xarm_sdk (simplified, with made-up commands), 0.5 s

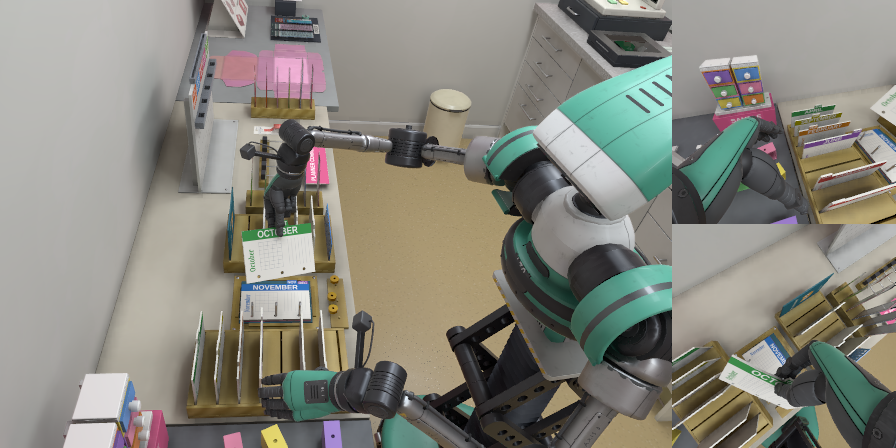R 553 -255 200, -3 63 -78, 28 -74 -61, 0, tips 15 40 125, 24 52 126, 6 54 125, -10 42 56, -22 42 51. L 547 114 170, 0 -56 -83, -100 0 -1, 96, tips 15 12 123, 21 -106 124, 4 -106 125, -13 -107 122, -28 -104 102. Base. Camera 640 632 1001, -18 -73 -65, -98 16 9
right.set_servo_cartesian([553.2, -254.6, 199.7, -142.1, -9.1, 13.9])
right.set_gripper_position(0)
right.move_thumb(14.6, 40.1, 124.9)
right.move_index(24.3, 52.5, 126.2)
right.move_middle(5.7, 54.3, 125.2)
right.move_ring(-10.1, 42.4, 56.0)
right.move_little(-21.9, 41.5, 50.9)
left.set_servo_cartesian([547.1, 114.1, 170.5, -179.5, -33.9, -90.4])
left.set_gripper_position(850)
left.move_thumb(15.0, 12.0, 123.1)
left.move_index(21.1, -105.7, 124.2)
left.move_middle(4.0, -106.2, 125.3)
left.move_ring(-12.6, -106.9, 121.5)
left.move_little(-28.1, -104.4, 102.2)
base.move(0.0, 0.0, 0.0)

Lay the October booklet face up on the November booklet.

right.set_servo_cartesian([553.4, -255.6, 132.5, -130.9, -1.4, -2.9])
right.move_thumb(17.2, 59.2, 117.7)
right.move_index(22.0, 43.0, 121.5)
right.move_middle(5.3, 46.5, 121.4)
right.move_ring(-10.6, 41.9, 56.6)
right.move_little(-21.5, 41.5, 50.8)
left.set_servo_cartesian([547.2, 114.2, 170.5, -179.5, -33.9, -90.4])
base.move(-0.1, 0.2, 0.0)
